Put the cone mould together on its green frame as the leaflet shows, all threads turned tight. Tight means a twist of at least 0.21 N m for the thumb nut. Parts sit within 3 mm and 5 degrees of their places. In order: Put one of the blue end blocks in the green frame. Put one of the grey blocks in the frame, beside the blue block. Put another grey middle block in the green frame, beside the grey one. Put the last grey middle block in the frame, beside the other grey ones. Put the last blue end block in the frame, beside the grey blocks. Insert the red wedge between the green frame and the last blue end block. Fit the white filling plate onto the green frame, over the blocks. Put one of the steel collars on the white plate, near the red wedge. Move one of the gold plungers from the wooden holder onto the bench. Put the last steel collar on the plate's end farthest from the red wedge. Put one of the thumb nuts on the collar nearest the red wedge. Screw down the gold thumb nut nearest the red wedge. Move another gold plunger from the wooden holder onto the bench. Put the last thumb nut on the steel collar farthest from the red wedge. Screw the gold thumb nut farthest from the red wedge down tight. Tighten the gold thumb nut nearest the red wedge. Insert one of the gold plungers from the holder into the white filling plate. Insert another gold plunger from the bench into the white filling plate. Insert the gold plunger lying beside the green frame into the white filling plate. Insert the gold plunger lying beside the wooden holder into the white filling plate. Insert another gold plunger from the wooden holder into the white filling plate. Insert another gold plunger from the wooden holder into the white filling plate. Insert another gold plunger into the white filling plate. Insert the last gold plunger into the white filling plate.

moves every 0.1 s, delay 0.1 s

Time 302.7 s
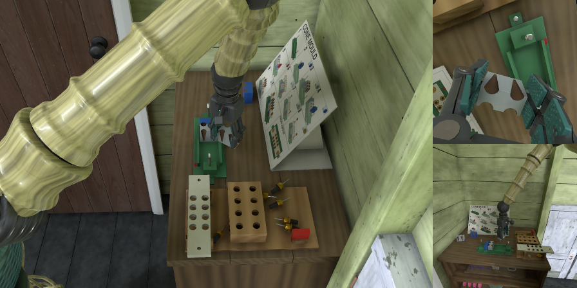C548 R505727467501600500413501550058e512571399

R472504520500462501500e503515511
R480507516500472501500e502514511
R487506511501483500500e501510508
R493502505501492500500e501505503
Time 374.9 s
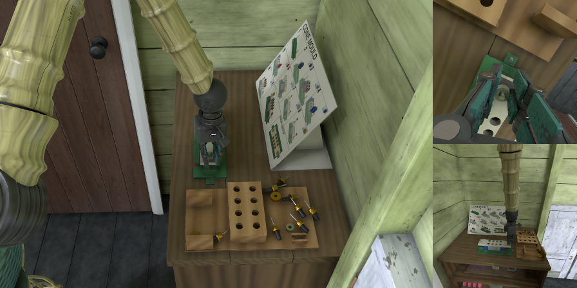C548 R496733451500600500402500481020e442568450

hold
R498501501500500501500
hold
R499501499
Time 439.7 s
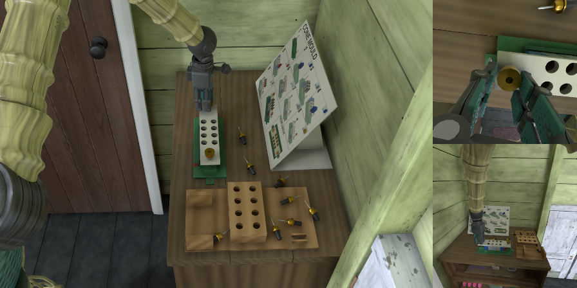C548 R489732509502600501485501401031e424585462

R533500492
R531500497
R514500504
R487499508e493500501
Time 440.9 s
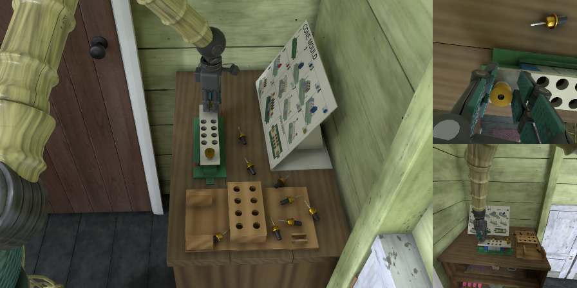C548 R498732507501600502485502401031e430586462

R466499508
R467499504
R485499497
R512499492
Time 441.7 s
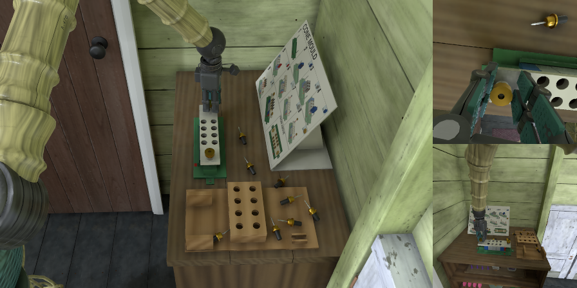C548 R498732507501600502485502401031e430585461

R466499508
R468499504
R485499497
R512499493e513495497
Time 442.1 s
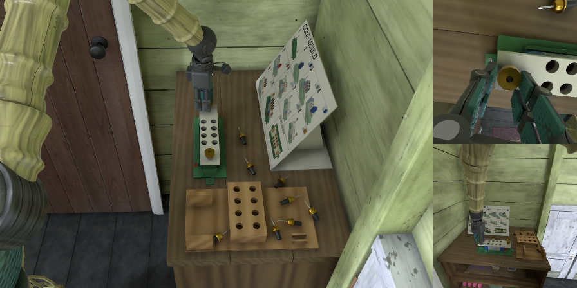C548 R489732509502600501485501401031e423585462

R533500492
R532500496
R514500504
R487499508
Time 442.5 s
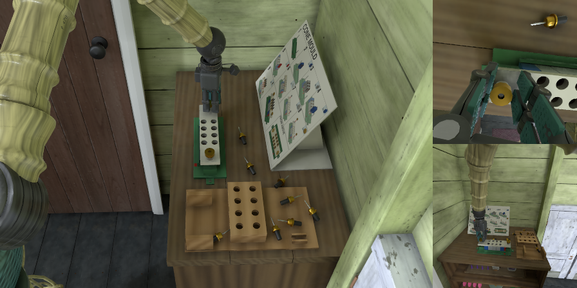C548 R498732507501600502485502401031e430585461

R466499508
R467499504
R484499497e493492497
R512499493
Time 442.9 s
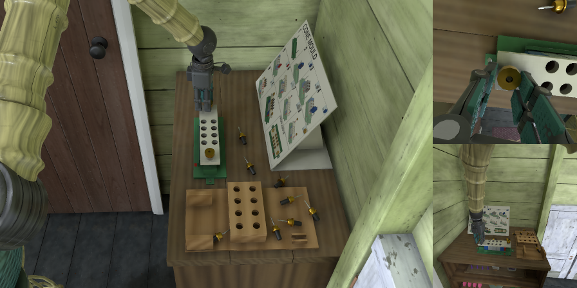C548 R489732509501600501485501401031e423585462

R534500491
R531500496
R514500504
R487499508
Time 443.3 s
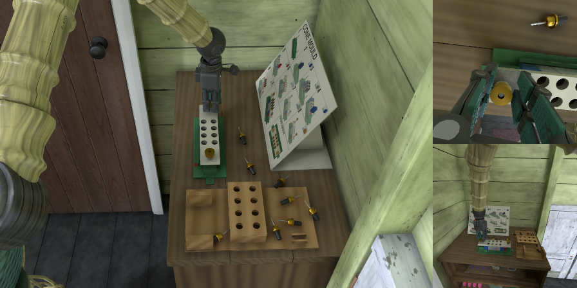C548 R498732507501600502485502401031e430585461

R466499509e477497501
R469499508
R485499505
hold
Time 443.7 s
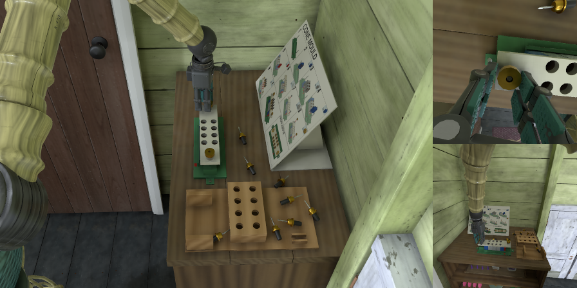C548 R489732509502600501485501401032e424585462

hold
R509499500
R517499497
R515500497
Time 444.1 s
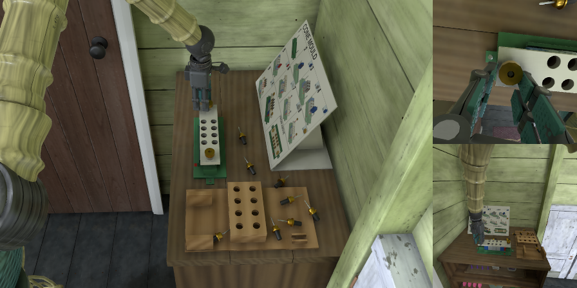C548 R490732509501600501484501401031e424585462

R507500498
hold
hold
hold
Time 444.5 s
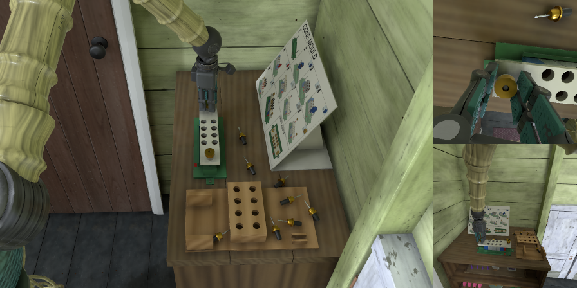C548 R494732508501600501485502401031e427585462

hold
R501501499
hold
hold
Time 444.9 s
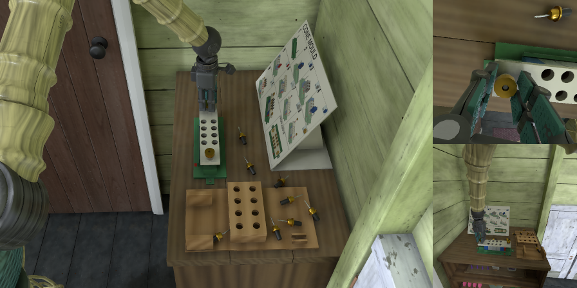C548 R494732508501600501485502401031e427585462

hold
hold
R500500500500478500505
R500500500500455500500e526488492
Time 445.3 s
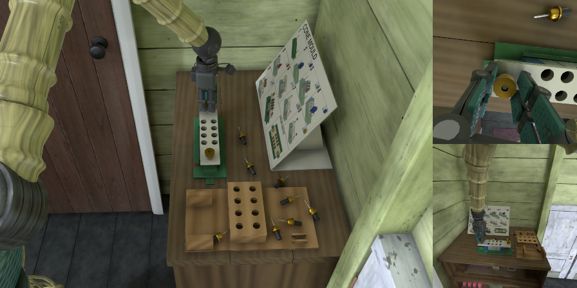C548 R494732508501600501488502401031e427585462

R500499500500447500500
R500499500500446500500e532487488
R500499501499446500500
R500499501499446500500e532491488
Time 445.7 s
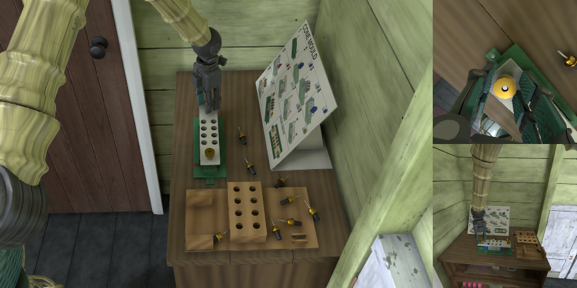C548 R494732508501600502562501422036e438580458

R499499500500447500500
R500499500500450500500e531492487
R500499500500469500500
R499500501500489500500
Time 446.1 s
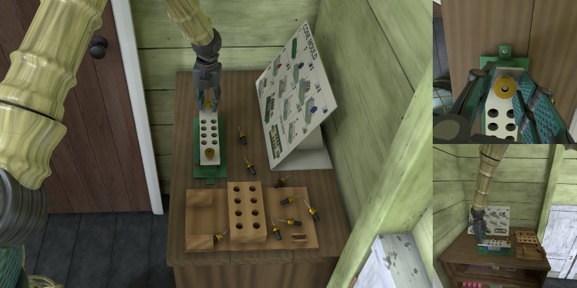C548 R494732508501600501599499485036e451577452

R499500500
hold
hold
hold
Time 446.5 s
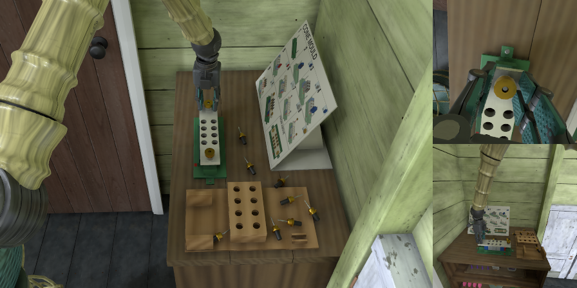C548 R494732508501600501599499488036e453576452

R499500499501500500481
R499499499501501500500e493499502
R499499499500509500500e480503508
R499499499500518500500e470506512
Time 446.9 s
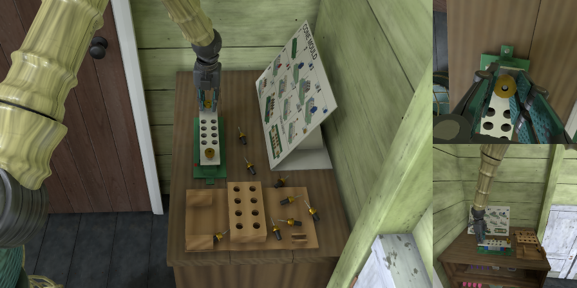C548 R494732507501600502599499486026e452576452

R499499499500522500500e466508513
R499499499500521500500
R499499499500513499500
R499499499500505499500
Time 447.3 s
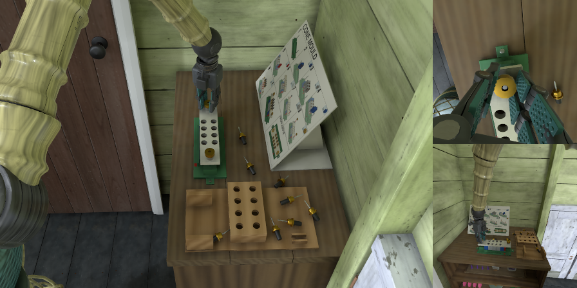C548 R494732507501600502591500458025e441579456

hold
hold
R499499499500515500500
R499499499500529500500
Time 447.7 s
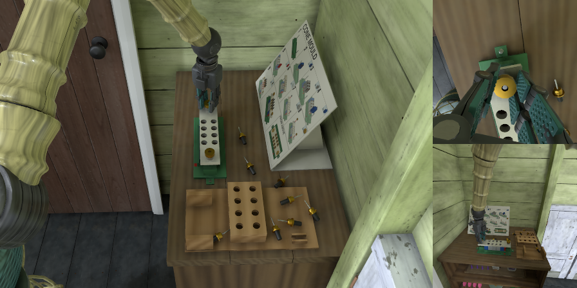C548 R494732507501600503589500454025e439579457

R499499499500535500500
R499499499500535501500
R499499499500536501500
R499499499500536500500e482509506
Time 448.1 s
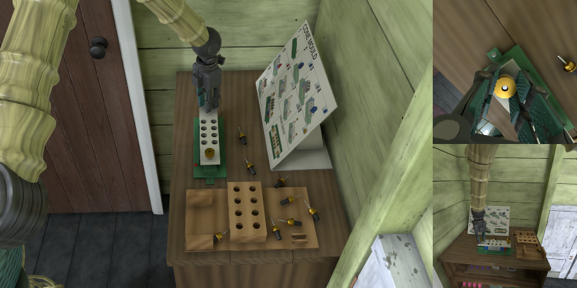C548 R494732508501600502556501417025e431583460

R499499498500536500500
R499499498501533500500e495502501
R499499499501521500500
Re504498499
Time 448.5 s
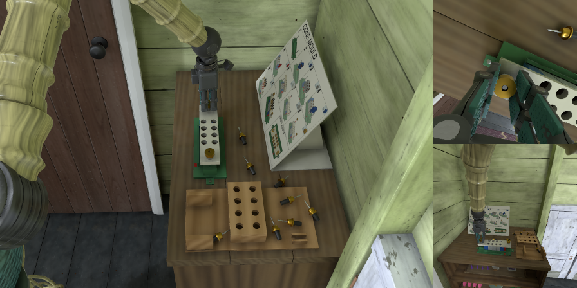C548 R494732508502600502511502401025e425586462

hold
hold
R499499498500515501500e498500500
R499499498501527501500e501500500
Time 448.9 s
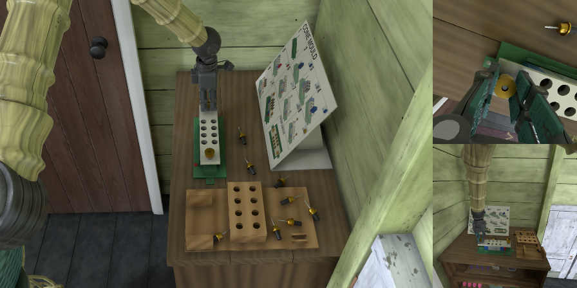C548 R494732508502600502506502400025e425586462

R499499499501521500500e503498499
R499499499500508500500
hold
hold
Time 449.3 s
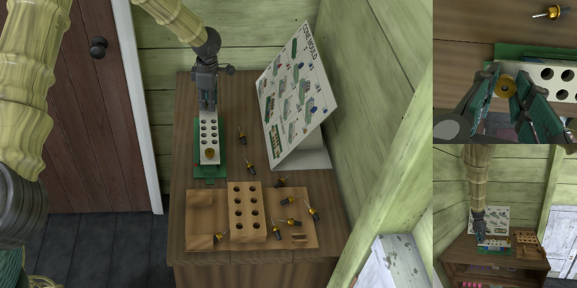C548 R494732508502600502482502402025e425586462

R499499498500515500500e497501501
R499499498500527500500e500499500
R499499499500520500500
R499499498501508501500
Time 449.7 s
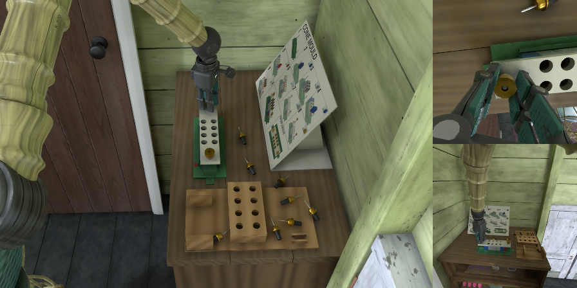C548 R494732508502600502460502409025e425586462

hold
R499499498500501500500
hold
hold
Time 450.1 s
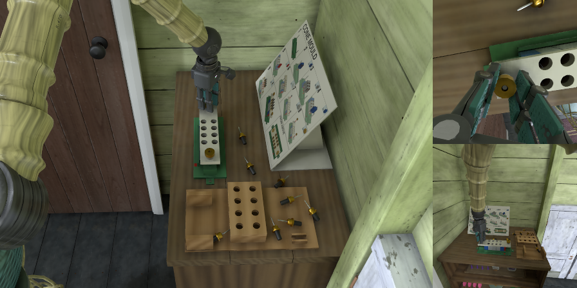C548 R494732508501600502457503410025e425586462

R499499499500514500500e495502501
R499499499500527500500e498500500
R499499499500521500500
hold
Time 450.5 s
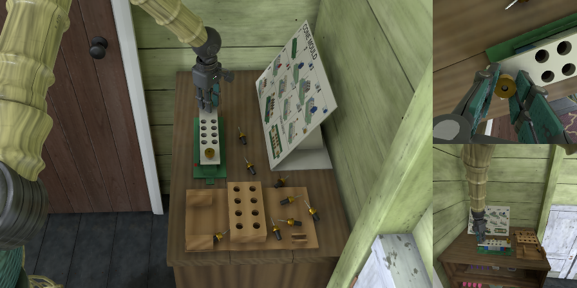C548 R494732508502600502437503422025e425586462

hold
R499499498500515500500e503498499
R499499498500527500500e502498499
R499499498500521500500
